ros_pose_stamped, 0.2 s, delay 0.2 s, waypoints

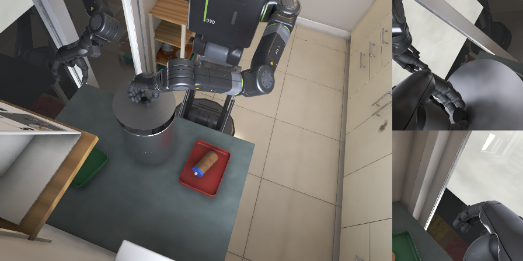R 527 -395 361, 30 -10 -95, 39 -89 22, 63, tips 15 8 124, 24 85 125, 6 86 125, -10 41 66, -22 39 60. L 506 -133 357, 21 -16 -96, 37 92 -7, 16, tips 14 -32 124, 21 -62 125, 4 -63 124, -12 -59 122, -28 -61 109. Base. Camera 925 129 1028, -48 -8 -87, -33 94 9
right_pose: {position: {x: 0.5268, y: -0.3945, z: 0.3613}, orientation: {x: 0.964, y: 0.214, z: 0.138, w: 0.083}}
right_gripper: {position: 0.0626}
right_thumb: {thumb_x: 0.0146, thumb_y: 0.0079, thumb_z: 0.1243}
right_index: {index_x: 0.0236, index_y: 0.0851, index_z: 0.1255}
right_middle: {middle_x: 0.0058, middle_y: 0.0859, middle_z: 0.1249}
right_ring: {ring_x: -0.0099, ring_y: 0.0406, ring_z: 0.0656}
right_little: {little_x: -0.0217, little_y: 0.0395, little_z: 0.0599}
left_pose: {position: {x: 0.5063, y: -0.1329, z: 0.3567}, orientation: {x: 0.185, y: 0.974, z: -0.059, w: 0.120}}
left_gripper: {position: 0.0163}
left_thumb: {thumb_x: 0.0136, thumb_y: -0.0316, thumb_z: 0.1239}
left_index: {index_x: 0.0211, index_y: -0.0624, index_z: 0.1251}
left_middle: {middle_x: 0.0040, middle_y: -0.0634, middle_z: 0.1245}
left_ring: {ring_x: -0.0124, ring_y: -0.0589, ring_z: 0.1218}
left_little: {little_x: -0.0279, little_y: -0.0608, little_z: 0.1092}
base: {forward: 0.0000, left: 0.0000, turn_left: 0.000}

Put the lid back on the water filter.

right_pose: {position: {x: 0.5267, y: -0.3943, z: 0.3614}, orientation: {x: 0.964, y: 0.214, z: 0.138, w: 0.083}}
right_gripper: {position: 0.0628}
right_thumb: {thumb_x: 0.0147, thumb_y: 0.0080, thumb_z: 0.1243}
right_index: {index_x: 0.0245, index_y: 0.0853, index_z: 0.1255}
right_ring: {ring_x: -0.0099, ring_y: 0.0406, ring_z: 0.0650}
right_little: {little_x: -0.0214, little_y: 0.0398, little_z: 0.0591}
left_pose: {position: {x: 0.5051, y: -0.1322, z: 0.3254}, orientation: {x: 0.179, y: 0.975, z: -0.061, w: 0.119}}
left_gripper: {position: 0.0013}
left_thumb: {thumb_x: 0.0156, thumb_y: -0.0476, thumb_z: 0.1189}
left_index: {index_x: 0.0208, index_y: -0.0536, index_z: 0.1225}
left_middle: {middle_x: 0.0040, middle_y: -0.0582, middle_z: 0.1230}
left_ring: {ring_x: -0.0124, ring_y: -0.0588, ring_z: 0.1218}
left_little: {little_x: -0.0278, little_y: -0.0608, little_z: 0.1092}
base: {forward: 0.0004, left: -0.0002, turn_left: 0.000}
